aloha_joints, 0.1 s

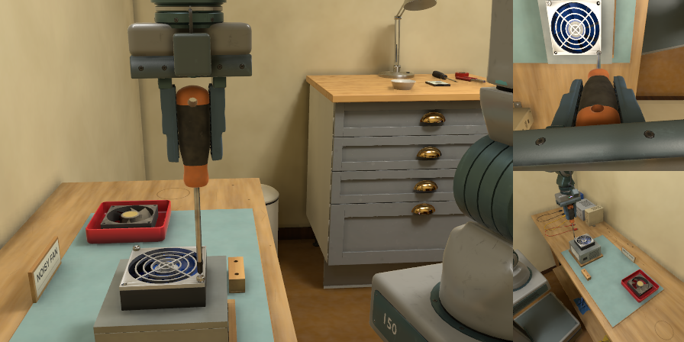R joints 0 -1 -8 113 0 68 -90, 427 -49 276, 0 -1 -100, -99 13 0, 32. Torso joints 462. Camera 504 438 408, -27 -91 -30, -96 28 0
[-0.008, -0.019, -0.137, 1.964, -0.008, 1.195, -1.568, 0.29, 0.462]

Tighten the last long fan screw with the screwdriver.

[-0.014, -0.019, -0.142, 1.964, -0.009, 1.192, -2.075, 0.20, 0.462]
